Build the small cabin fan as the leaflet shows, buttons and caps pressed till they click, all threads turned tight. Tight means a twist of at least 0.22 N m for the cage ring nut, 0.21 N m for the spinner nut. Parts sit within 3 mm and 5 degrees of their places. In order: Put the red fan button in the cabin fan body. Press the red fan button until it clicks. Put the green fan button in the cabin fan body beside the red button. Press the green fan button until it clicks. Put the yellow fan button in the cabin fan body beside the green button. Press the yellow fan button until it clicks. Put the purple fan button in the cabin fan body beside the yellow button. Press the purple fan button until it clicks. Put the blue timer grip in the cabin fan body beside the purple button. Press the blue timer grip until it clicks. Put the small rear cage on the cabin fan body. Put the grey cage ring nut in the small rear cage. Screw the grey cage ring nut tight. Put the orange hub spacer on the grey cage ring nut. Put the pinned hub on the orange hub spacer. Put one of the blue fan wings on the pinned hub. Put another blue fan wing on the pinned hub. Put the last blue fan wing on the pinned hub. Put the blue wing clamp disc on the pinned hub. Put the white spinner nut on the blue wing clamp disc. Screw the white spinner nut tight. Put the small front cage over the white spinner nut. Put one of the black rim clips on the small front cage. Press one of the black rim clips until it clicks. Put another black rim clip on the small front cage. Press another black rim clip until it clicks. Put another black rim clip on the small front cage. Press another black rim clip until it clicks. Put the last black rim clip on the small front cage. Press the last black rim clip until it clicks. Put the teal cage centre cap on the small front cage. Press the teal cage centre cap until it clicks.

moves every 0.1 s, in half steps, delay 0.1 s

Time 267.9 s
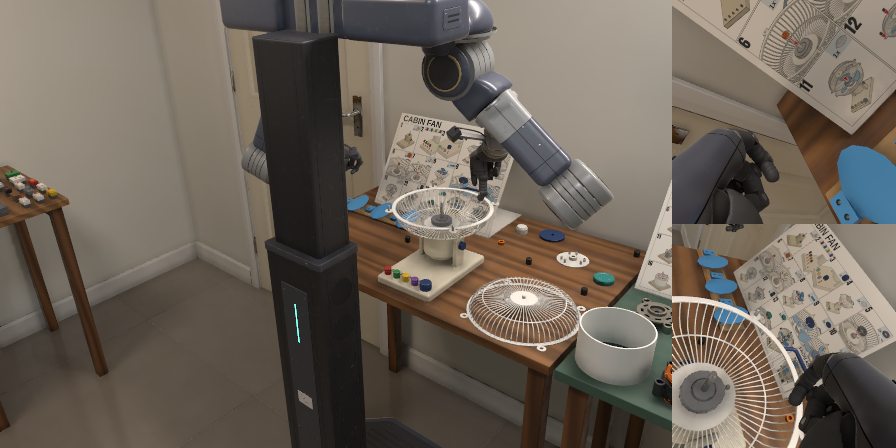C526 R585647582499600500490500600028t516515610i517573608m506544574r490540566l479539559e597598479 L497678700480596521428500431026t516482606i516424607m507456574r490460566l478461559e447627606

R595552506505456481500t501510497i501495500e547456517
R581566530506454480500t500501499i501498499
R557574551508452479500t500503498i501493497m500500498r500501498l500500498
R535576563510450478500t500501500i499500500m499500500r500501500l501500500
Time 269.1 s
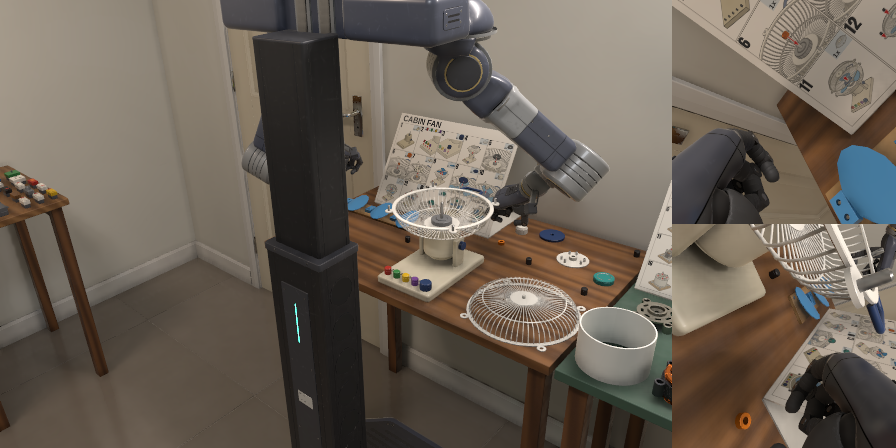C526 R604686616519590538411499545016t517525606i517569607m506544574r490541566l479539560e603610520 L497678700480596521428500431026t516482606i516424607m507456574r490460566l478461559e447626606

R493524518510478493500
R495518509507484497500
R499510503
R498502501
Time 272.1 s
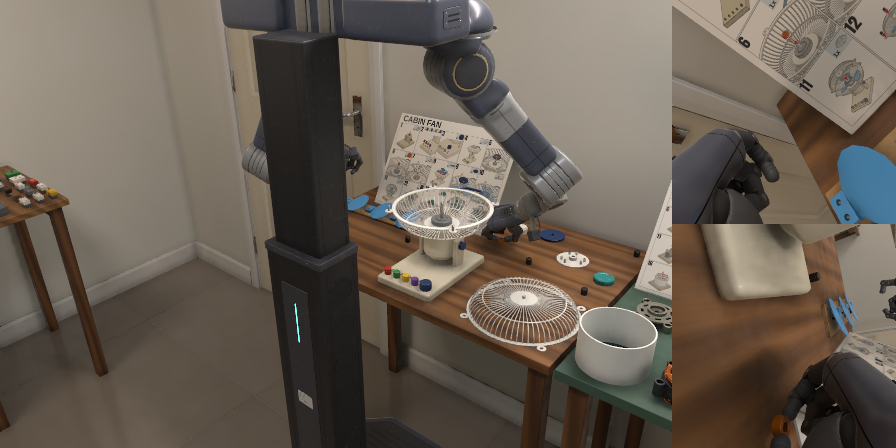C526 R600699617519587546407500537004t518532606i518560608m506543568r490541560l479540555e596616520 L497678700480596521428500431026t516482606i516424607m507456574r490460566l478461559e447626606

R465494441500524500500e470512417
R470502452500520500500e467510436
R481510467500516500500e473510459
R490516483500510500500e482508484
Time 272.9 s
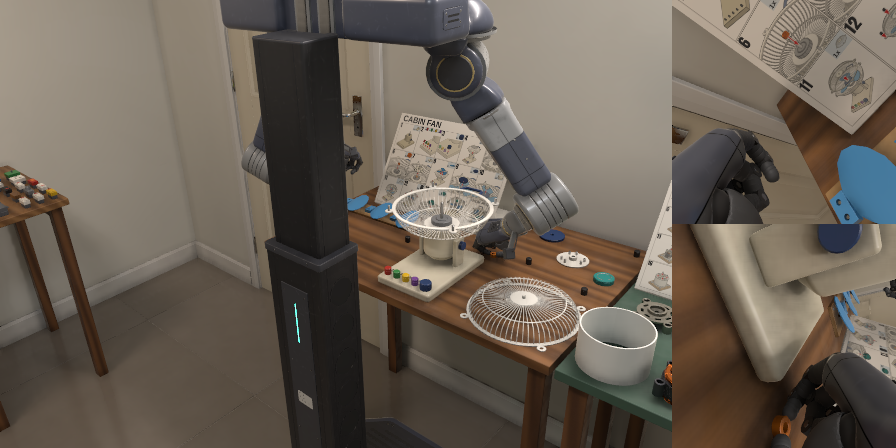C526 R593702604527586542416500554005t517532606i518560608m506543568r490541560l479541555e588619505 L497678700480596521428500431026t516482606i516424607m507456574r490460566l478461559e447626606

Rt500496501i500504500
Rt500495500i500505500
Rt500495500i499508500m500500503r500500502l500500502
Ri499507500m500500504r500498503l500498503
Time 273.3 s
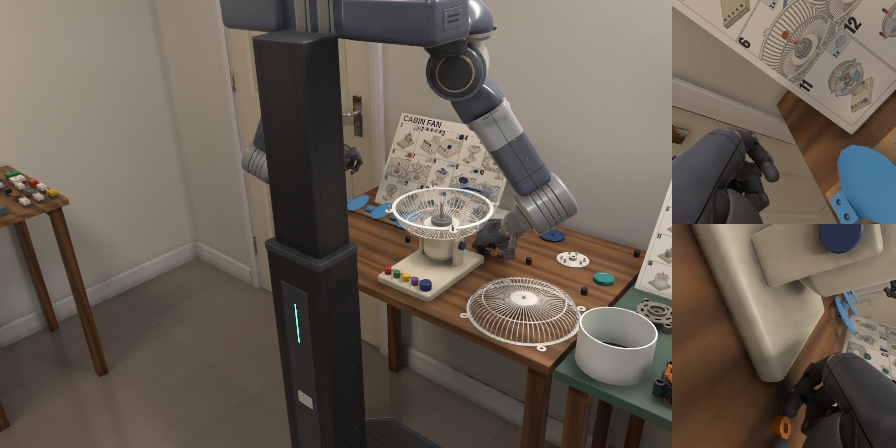C526 R593702604527587542416500554012t517527607i518565608m506543568r490541560l479541555e588620505 L497678700480596521428500431026t516482606i516424607m507456574r490460566l478461559e447626606

Ri499506500m500500505r500498503
Ri499503500r500499503l500499503
R499498498498500501500i499501500
R500498500489500509500t500502499i500498499r500501502
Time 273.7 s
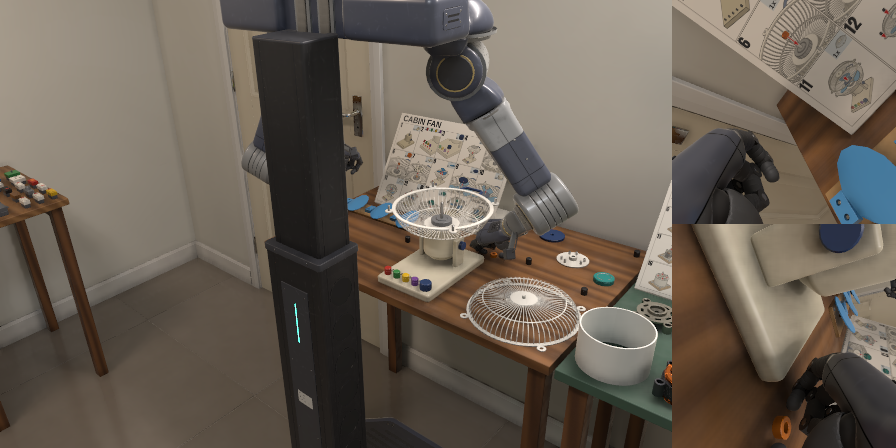C526 R593702604527587542416500554017t517525607i517572608m506543573r490540564l479539558e589619505 L497678700480596521428500431026t516482606i516424607m507456574r490460566l478461559e447626606

R500500500477500517500t500505499i501495499m500500498r500501499l500501499
R502500499469500520500t500505499i501495499m500500497r500500497l501500497
R503500501469500520500t500499500i500500501m500500501r500500501l500500501
R501498502469500520500t500496501i500501501
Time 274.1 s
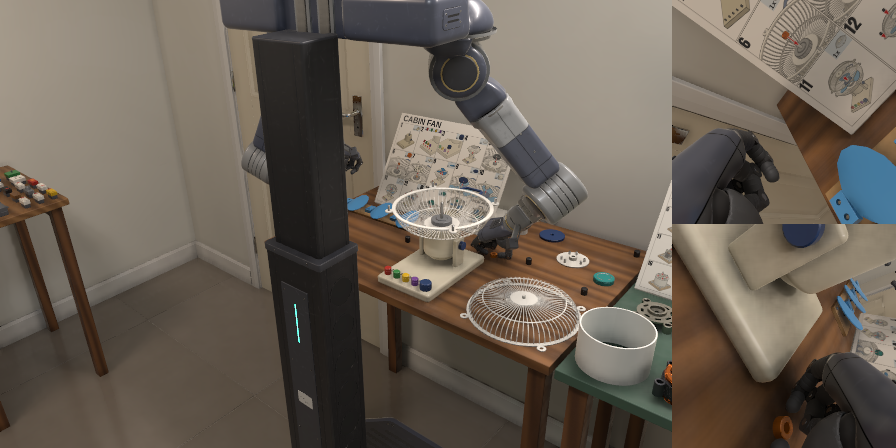C526 R593702604514596522416500554011t517529606i518567607m506543572r491540563l479539558e597615515 L497678700480596521428500431026t516482606i516424607m507456574r490460566l478461559e447626606

R499498498469500520500l500500502
R499500498469500520500e523478566
R500500500469500520500t500504500i500496500
R500500500471500519500t500505500i500495500
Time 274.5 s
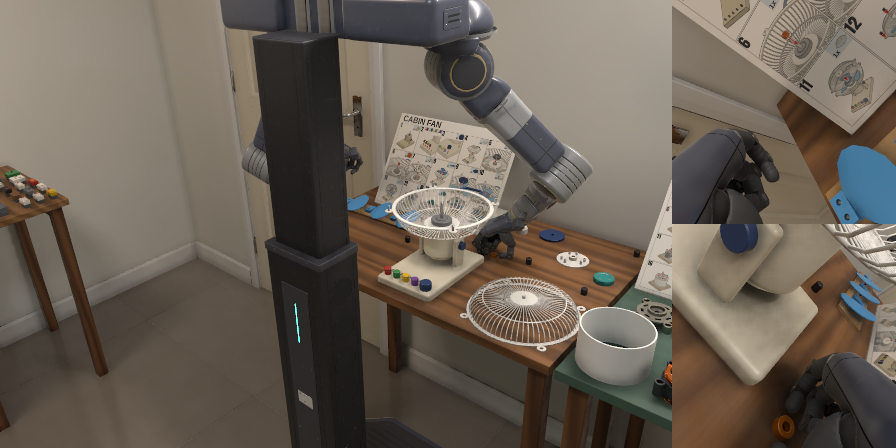C526 R593703603501600502416500554015t517525607i517568608m506543574r490540566l479539560e602610530 L497678700480596521428500431026t516482606i516424607m507456574r490460566l478461559e447627606

R500502500473500518500i500495500
R497500499483500512500i501495500
R497500499i501495500
Rt500502500i501495500
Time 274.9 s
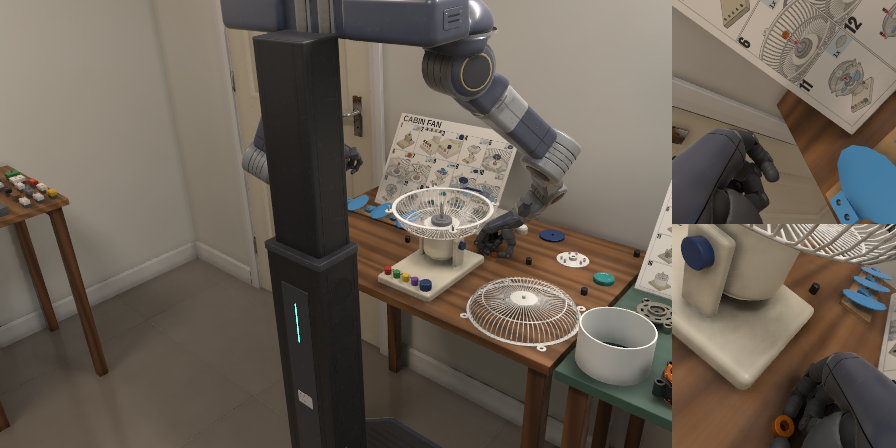C526 R592703603491598485416500554007t517530606i518562608m506543574r490540566l479539560e601609540 L497678700480596521428500431026t516482606i516424607m507456574r490460566l478461559e447627606

Rt500503500i500495500
Rt500500499i500499499
Rt500502498i500497498m500500498r500500498l500500498
Rt501504498i501497497m500500497r500500497l501500497
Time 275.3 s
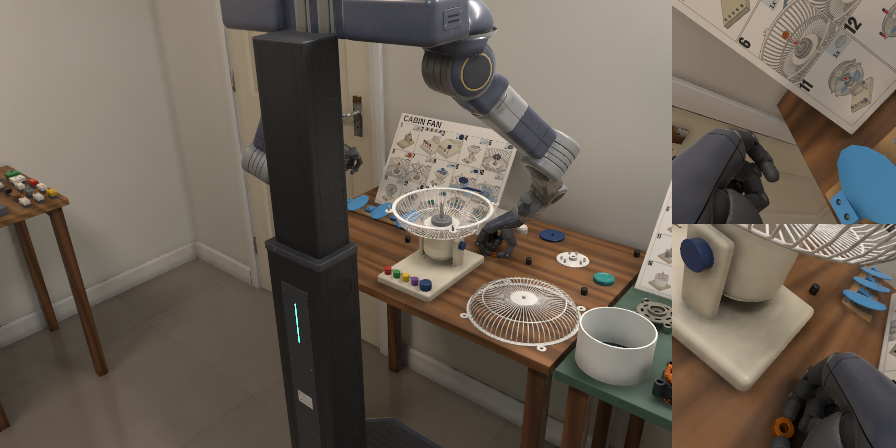C526 R592703603491599486416500554006t517530606i518559608m506543574r490540566l479539560e601609540 L497678700480596521428500431026t516482606i516424607m507456574r490460566l478461559e447627606

Ri501496498m500500497
R499494498t500504499i501495498m500500497r500500497l501501497
R504476498m500500497r500500497
R511456500m500500497l500500498
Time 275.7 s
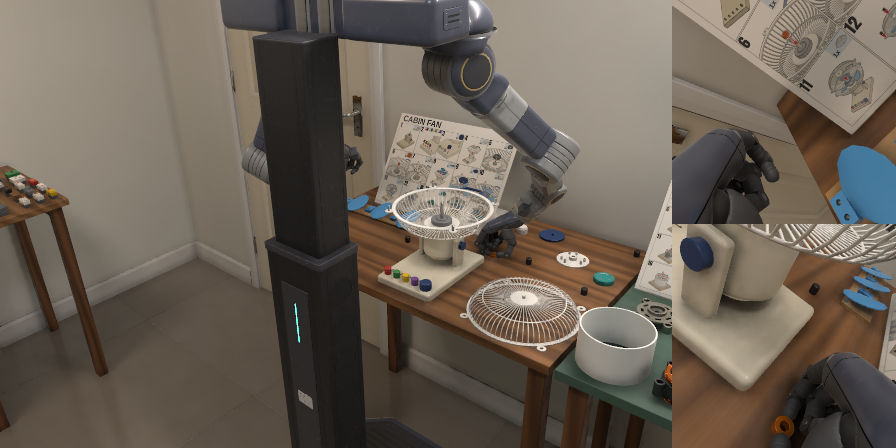C526 R592702603491599486416500554004t518532606i518560608m506543570r491540562l479540556e602608539 L497678700480596521428500431026t516482606i516424607m507456574r490460566l478461559e447627606

R519434498500496500500m500500497r499500497l500500498e533468481
R528414499500494500500
R533398494500494500500m500500497r500501497l500501498
R532388488498492501500e540450472
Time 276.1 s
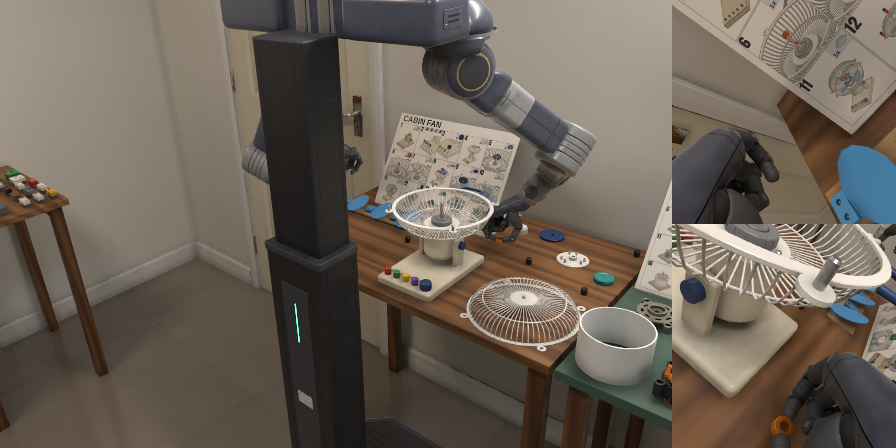C526 R598683603492599486414500551004t518532606i518560608m506544566r490540558l479540553e610601533 L497678700480596521428500431026t516482606i516424607m507456574r490460566l478461559e447626606

R521384478498490501500e537446466
R506386469500490500500m500501498r499501499l500501498e532450458
R480396459500490500500e525458447
R450406452499490503500e517466444
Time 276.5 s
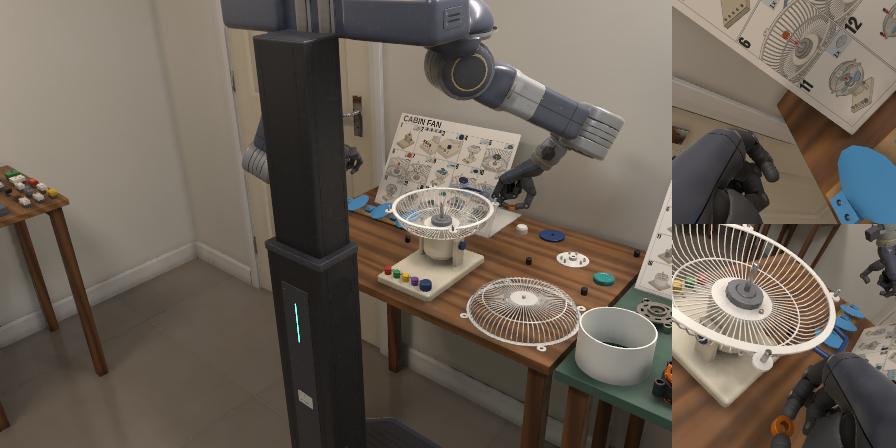C526 R601661598493599485411501546004t518532606i518560608m506544564r490541557l478541551e617590523 L497678700480596521428500431026t516482606i516424607m507456574r490460566l478461559e447626606

R423424455499490503500m500501499r500501499e508478453
R405442463500488500500e503486468
R390462474500488500500e500496491
R385476487498488501500e501502513
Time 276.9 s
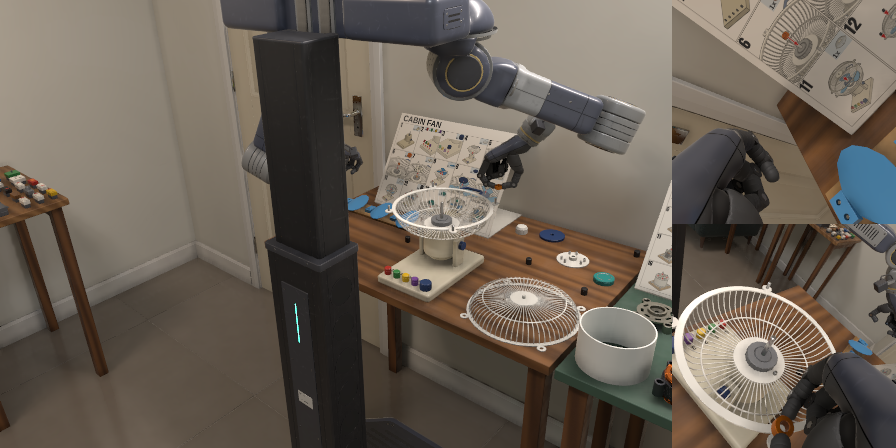C526 R584646589495599485407501538005t518532606i518560608m506545563r490542556l478542551e618586515 L497678700480596521428500431026t516482606i516424607m507456574r490460566l478461559e447626606

R392492502499488503500e499510538
R403506514501488502500e496514550
R425518522501490502500
R446528522500492500500
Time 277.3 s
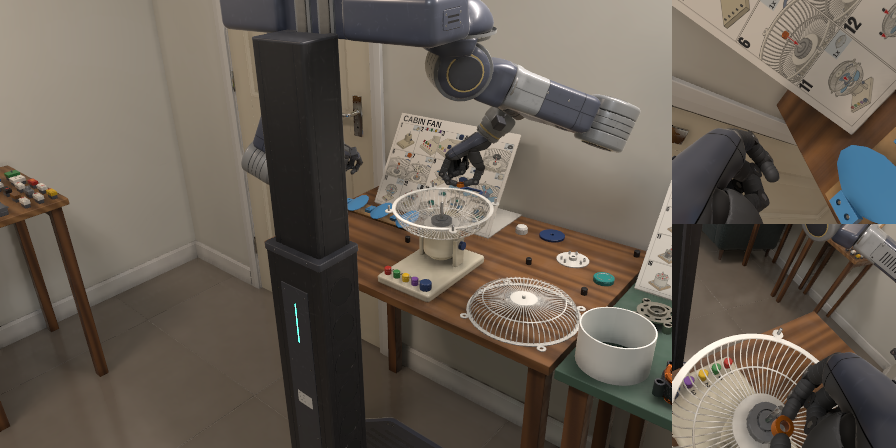C526 R560646591496599483404500528005t518532606i518560608m506545563r490542556l478542551e617589524 L497678700480596521428500431026t516482606i516424607m507456574r490460566l478461559e447626606

R469534514500494500500
R486530508501496502500
R496518502
R499504498502498499500
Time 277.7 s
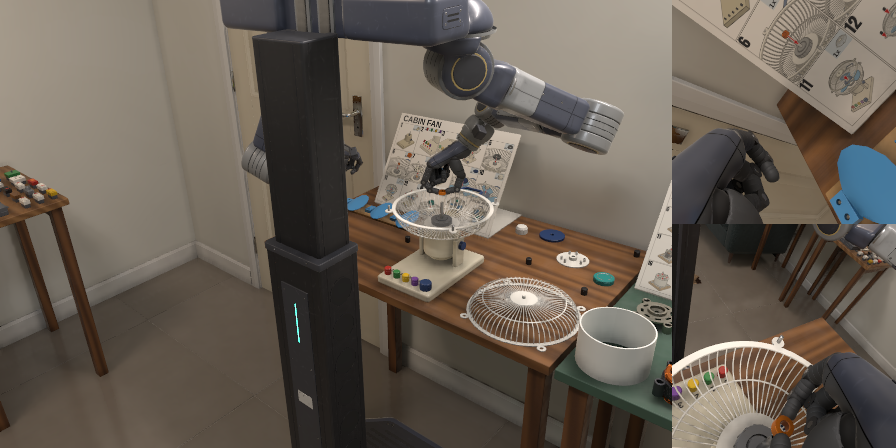C526 R555652593495598483403500525005t518532606i518560608m506545563r490542556l478542551e615592529 L497678700480596521428500431026t516482606i516424607m507456574r490460566l478461559e447626606

hold
hold
R504508498
R507516497
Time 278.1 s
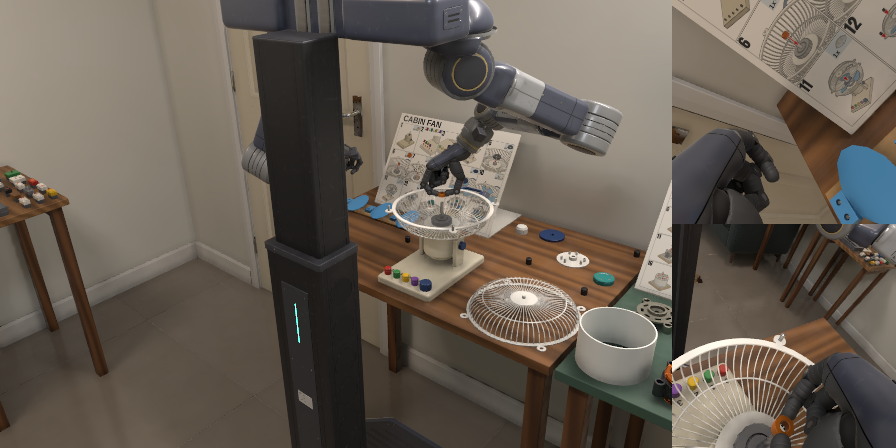C526 R556652593496599484403500524005t518532606i518560608m506545563r490542556l478542551e615592529 L497678700480596521428500431026t516482606i516424607m507456574r490460566l478461559e447626606

R504518498
R498514501
R496510502
R496508502
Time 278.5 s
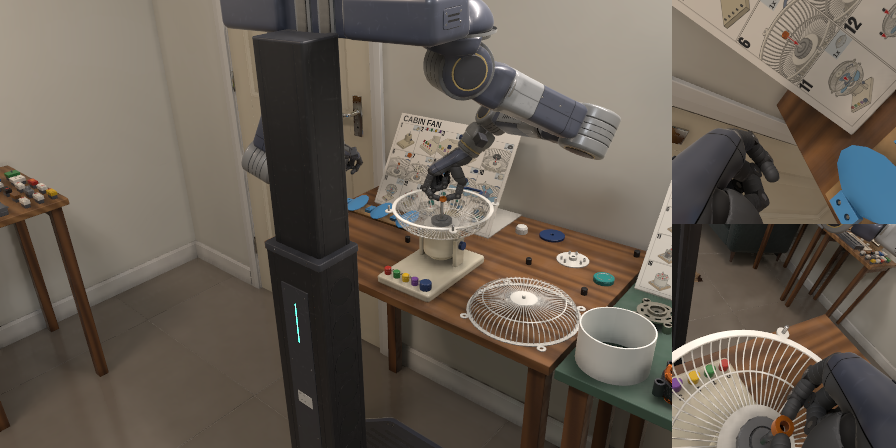C526 R556656594496599483403500525005t518532606i518560608m506545563r490542556l478542551e614594529 L497678700480596521428500431026t516482606i516424607m507456574r490460566l478461559e447626606

R496510500e501500506
R498510496
hold
R501500497
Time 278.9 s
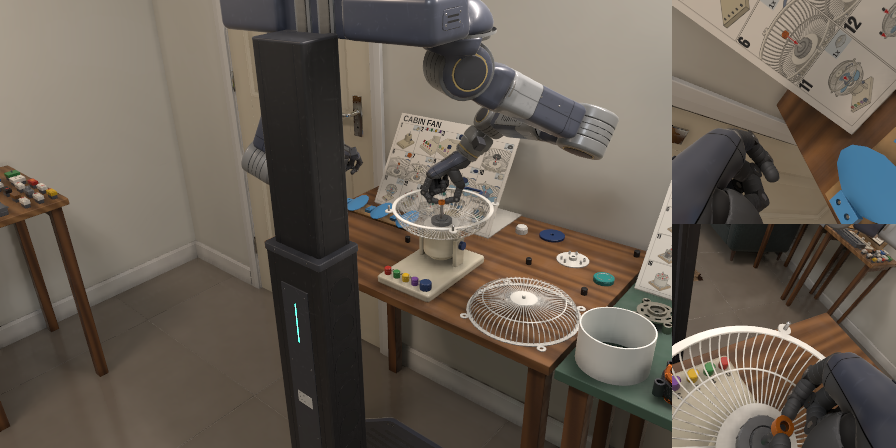C526 R556658594496599483403500524005t518533606i518560608m506545563r490542556l478542551e614594530 L497678700480596521428500431026t516482606i516424607m507456574r490460566l478461559e447627606

hold
hold
R501508497
R501518497
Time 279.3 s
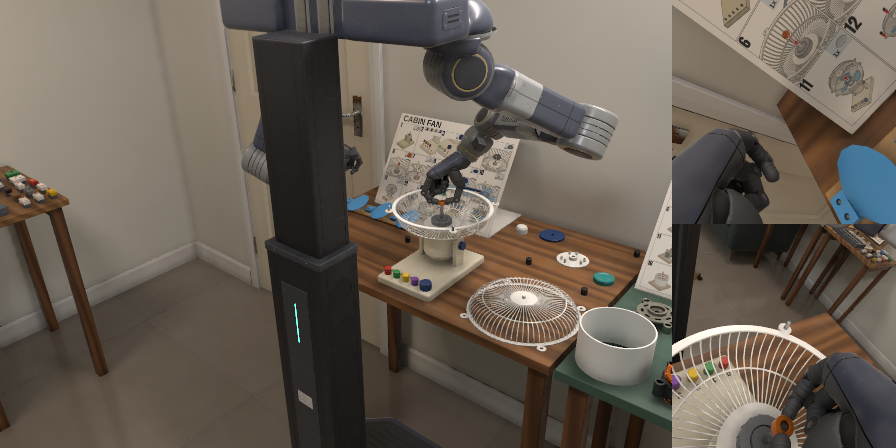C526 R556658594496599484403500524005t518533606i518560608m506545563r490542556l478542551e614595530 L497678700480596521428500431026t516482606i516424607m507456574r490460566l478461559e447627606

R499524498
R499526498t499501499i501495498m500500501l500500501
R501524497t499500499i501496498m500499502r500500502l500499502
R501522497m500499503
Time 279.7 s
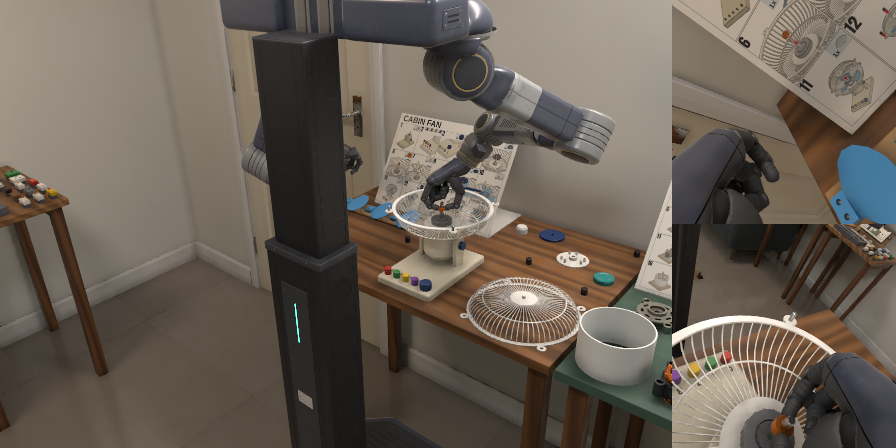C526 R556664594496599483403500525005t518532606i519560608m506545563r490542556l478541551e612597530 L497678700480596521428500431026t516482606i516424607m507456574r490460566l478461559e447627606

R499516498m500499503r500499503l501499502
R501510497t500501500m500500501r500500501
R501506497i500499500m500500499r500500499l500500499
Rt500499500i500501500
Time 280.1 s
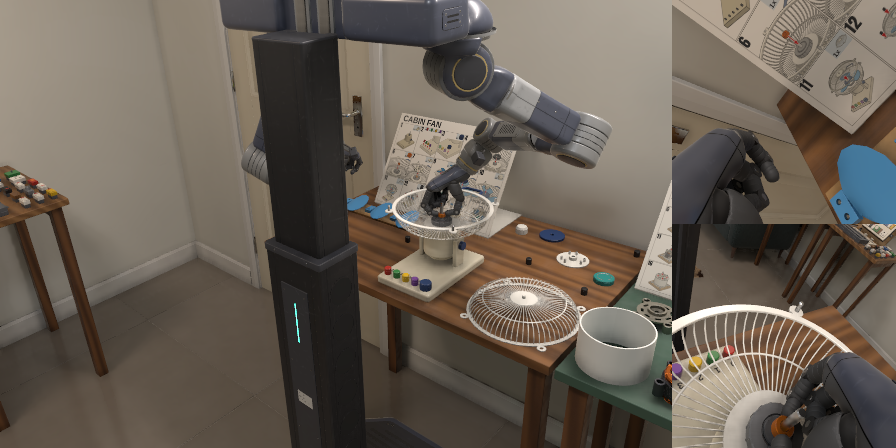C526 R556667594496599483403500525005t517532606i519560608m506544566r490542559l479540553e612599530 L497678700480596521428500431026t516482606i516424607m507456574r490460566l478461559e447627606

Rt500497501i500502500
Rt500496500i500503500
Rt500495501i500504500
Rt500496500i499507500m500500504r500499504l500500503
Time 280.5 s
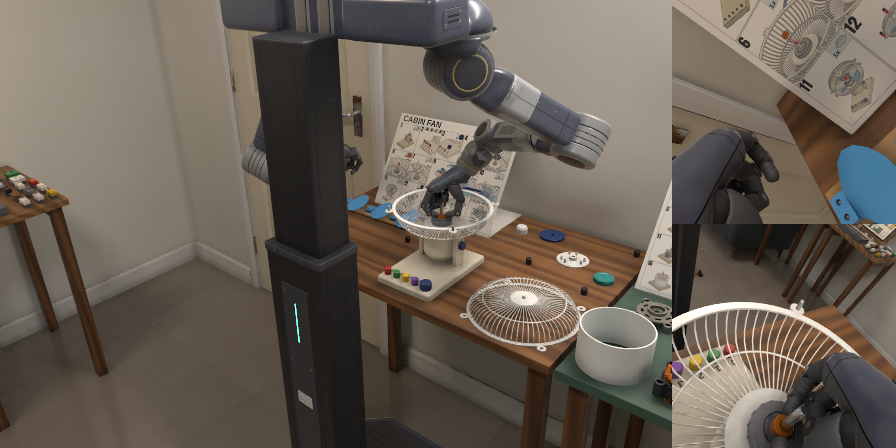C526 R556667594496599484403500525010t517529607i519563608m506544565r490542557l478541552e612599530 L497678700480596521428500431026t516482606i516424607m507456574r490460566l478461559e447627606

Ri499505499m500500506l501499503
Rm500499507
Rm500500505r500500502l501498503
Rm500500503r500500502
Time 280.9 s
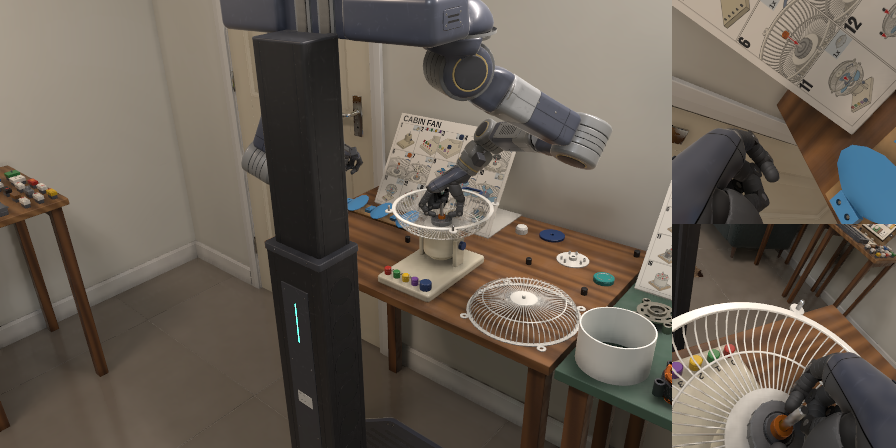C526 R556667594496599484403500525015t518525607i518569607m506543571r490541561l479540555e612599530 L497678700480596521428500431026t516482606i516424607m507456574r490460566l478461559e447627606

Rm500500502r500500502l501499503
Rr500500502
Rr500500502
Rr500500502l500501501
R499496498
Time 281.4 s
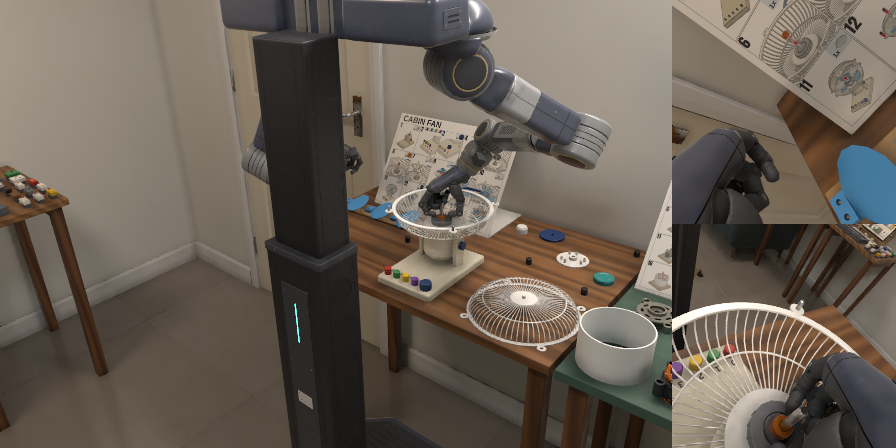C526 R556667594496599484403500525016t517525607i518569607m506543574r490541565l479538558e612599530 L497678700480596521428500431026t516482606i516424607m507456574r490460566l478461559e447627606

R499478498l500501501e507486501
R501458497500502500500l500500501e514478498
R507442497502512499500e516476482
R518438496503522501500e516478462
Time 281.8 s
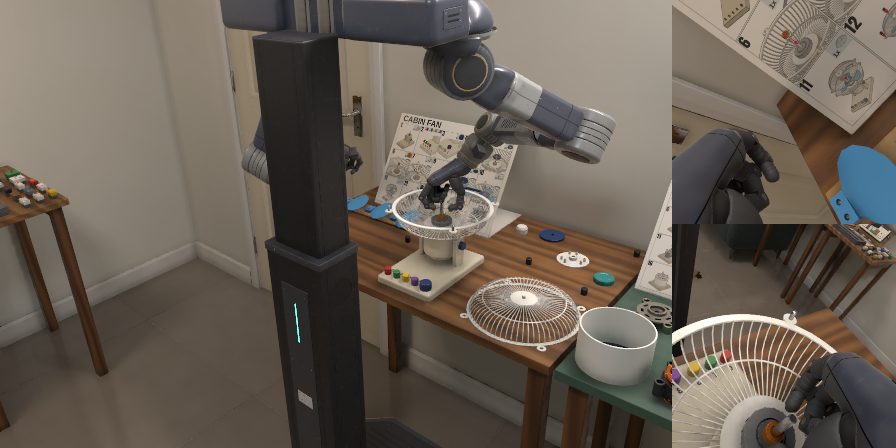C526 R557659594496599484404500528016t517525607i518569607m506543574r490541566l479539560e614595528 L497678700480596521428500431026t516482606i516424607m507456574r490460566l478461559e447627606

R547448497504536500500e513480440
R571466497504546500500e506486423
R586482497504550500500e497494418
R591496497506550499500e490498423
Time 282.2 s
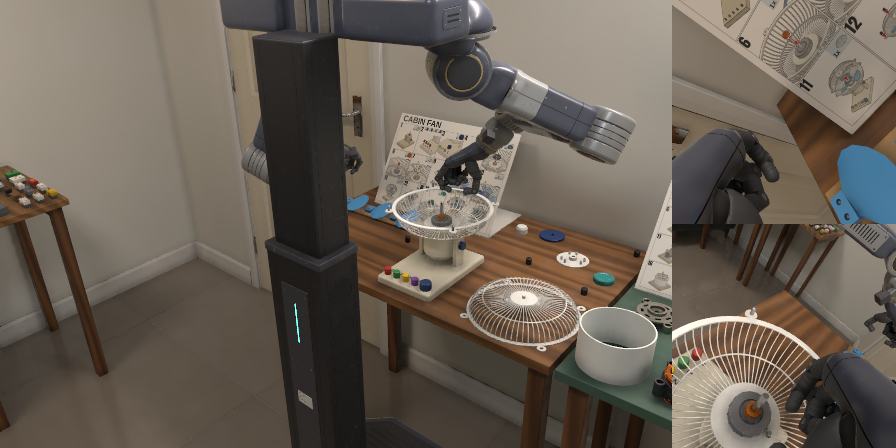C526 R573651594491599491421498561016t517525607i518569607m506543574r490541566l479539560e616592513 L497678700480596521428500431026t516482606i516424607m507456574r490460566l478461559e447626606

R592506496505552498500
R593514498503552497500
R593520498505550496500
R595526497505550496500
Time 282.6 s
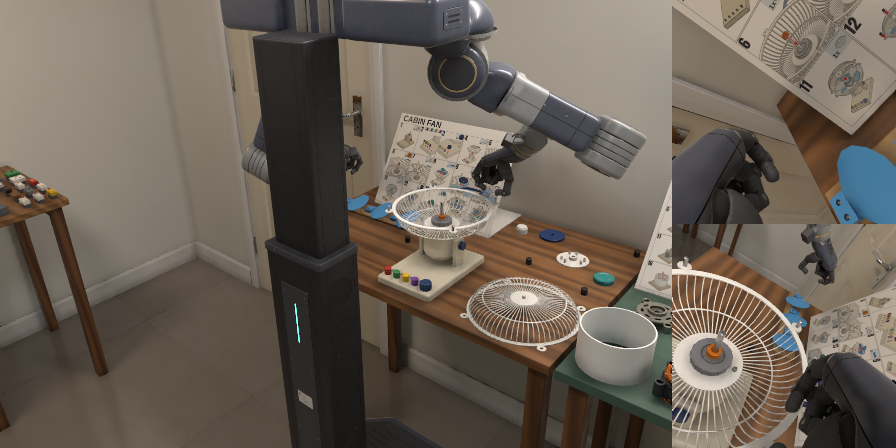C526 R591654595490599497446497584016t517525607i518569607m506543574r490541566l479539560e612593499 L497678700480596521428500431026t516482606i516424607m507456574r490460566l478461559e447626606

R597534497505552496500e479512468
R598540494505552496500e481512478
R597548492504550494500
R596554490502548495500
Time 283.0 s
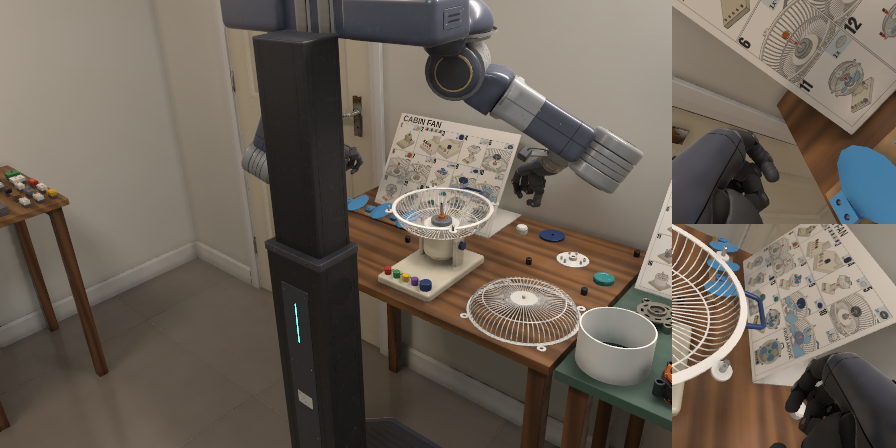C526 R616664594494600504487495599016t517525607i518569607m506543574r490541566l479539560e607597494 L497678700480596521428500431026t516482606i516424607m507456574r490460566l478461559e447626606

R594558489502548495500
R587562488501546493500
R574562489501540493500e489524516
R561560489502534495500e493522518
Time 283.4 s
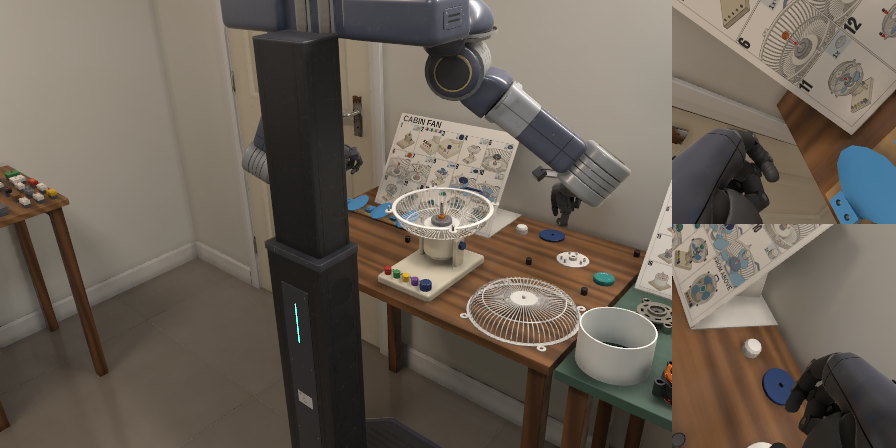C526 R633676592498600506516494598016t517525607i518569607m506543574r490541566l479539560e603603495 L497678700480596521428500431026t516482606i516424607m507456574r490460566l478461559e447626606

R545556489500526496500
R534550492500522496500
R518542496501516497500
R507530497501512497500
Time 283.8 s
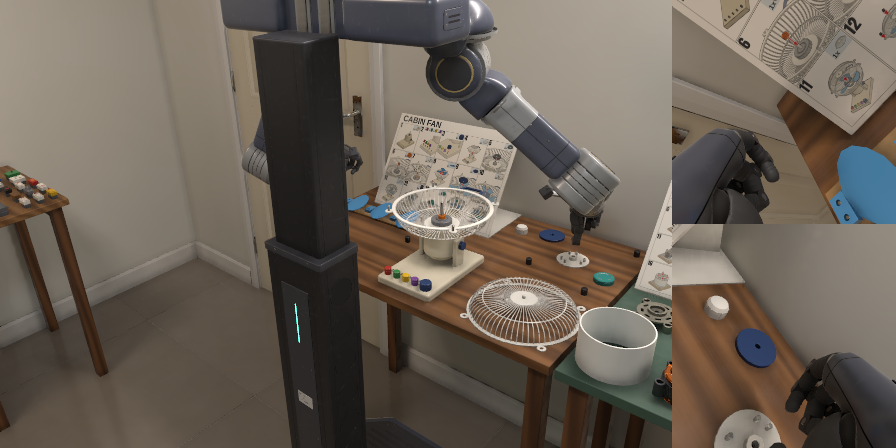C526 R641688591501600507533494594016t517525607i518569607m506543574r490541566l479539560e601607499 L497678700480596521428500431026t516482606i516424607m507456574r490460566l478461559e447627606

R501516497
hold
hold
hold
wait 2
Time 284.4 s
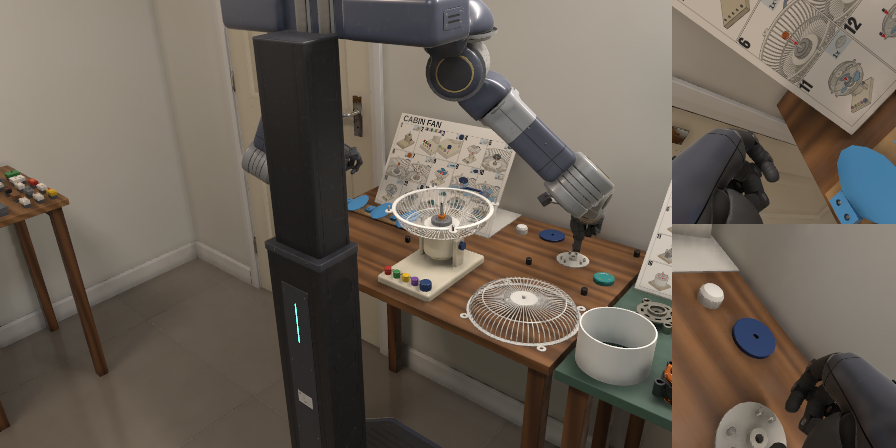C526 R642690591502600507535493593016t517525607i518569607m506543574r490541566l479539560e600608500 L497678700480596521428500431026t516482606i516424607m507456574r490460566l478461559e447627606

hold
R500496500
hold
R497498499
hold
R497502499
R497514499
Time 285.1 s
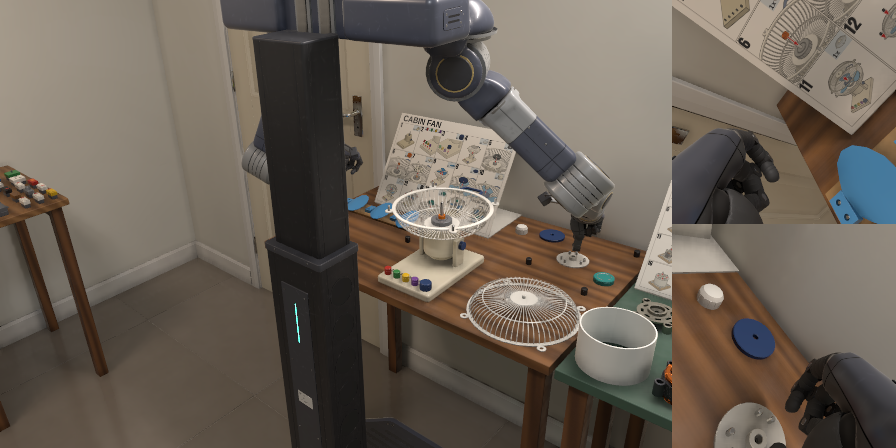C526 R642690591502600507535493593016t517525607i518569607m506543574r490541566l479539560e600608500 L497678700480596521428500431026t516482606i516424607m507456574r490460566l478461559e447627606

R497528499499500498500
R497538499
R497540499
R497532499
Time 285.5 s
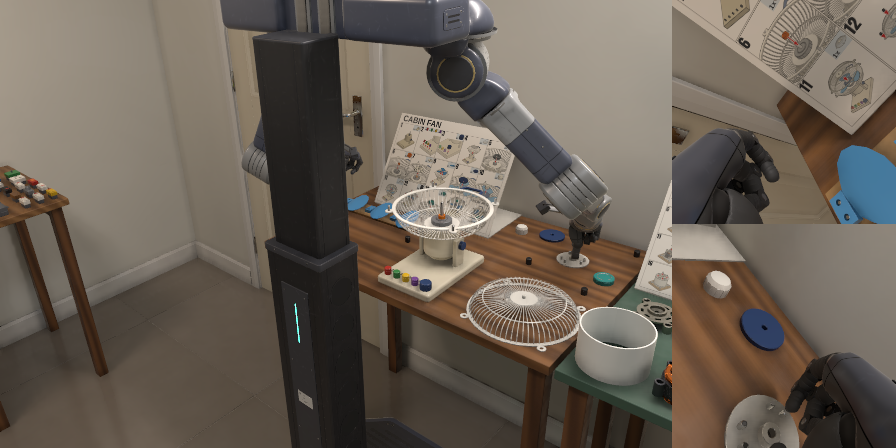C526 R641698591503600506535493593016t517525607i518569607m506543574r490541566l479539560e598612504 L497678700480596521428500431026t516482606i516424607m507456574r490460566l478461559e447627606

R499524498t500504499i500496500e498506516
R499516498t500505500
R499508498i500496501
Ri500496501
